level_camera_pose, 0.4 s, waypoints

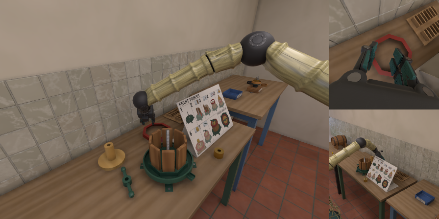R -107 458 761, 0 81 59, 100 0 0, 45. Base. Camera 575, -1 45 89, 100 2 0
R473615440500581559600500500045 B500500500

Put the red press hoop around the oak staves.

R465625449500579561600500500045
